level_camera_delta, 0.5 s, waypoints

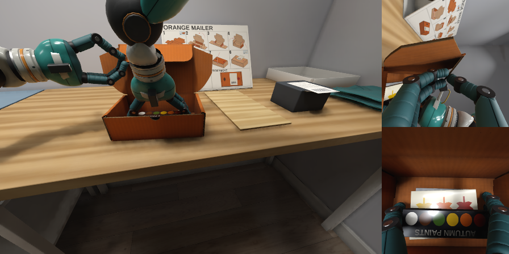R -82 184 342, -3 90 43, 99 -4 15, 126, tips 0 -83 141, 12 75 146, -12 80 144. L -171 42 376, 83 1 55, 5 -100 -6, 0, tips 0 10 140, 12 -2 140, -12 -5 142. Base. Head 0 32. Camera 1000, 0 53 85, 100 0 0

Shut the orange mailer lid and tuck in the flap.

R501508500499500500500t500502501i500500500m500495503 L432492475499500500526t500517504i500479504m500481503 B500500500
